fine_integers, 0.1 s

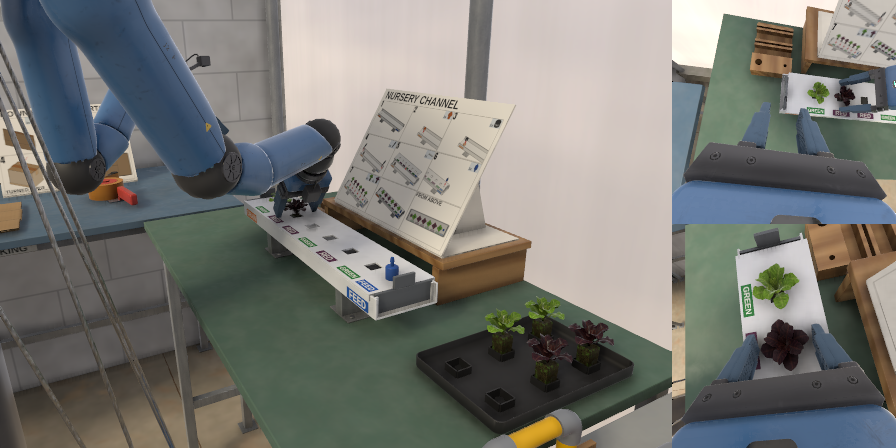R 514 198 969, 2 63 -78, 100 -3 0, 75. L 414 395 1124, 64 -6 -77, -9 -100 1, 38. Base. Camera 45 -847 1321, 45 83 -33, 87 -48 -2
51445,19821,96918,-18616,-18022,-6585,7454,41440,39518,112394,29171,-1294,10528,3813,0,0,0

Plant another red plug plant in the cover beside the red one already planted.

51469,19841,97021,-18620,-18026,-6587,7454,41425,39515,112415,29171,-1294,10530,3813,12,-16,-2
